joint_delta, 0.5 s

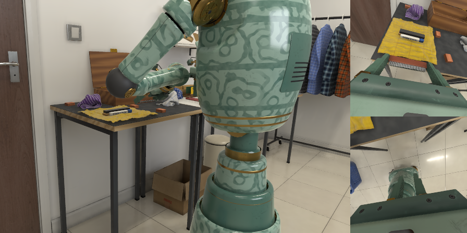R joints 51 41 -66 134 103 -132 -53, 331 -153 923, 9 0 -100, 1 -100 0, 26. L joints 41 29 -82 123 21 -113 -61, 430 80 903, 82 0 -58, 0 -100 0, 99. Torso joints 359. Base. Camera -429 868 1094, 64 -73 -22, -75 -67 4

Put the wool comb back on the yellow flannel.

L500500500500500500500495 B567500500
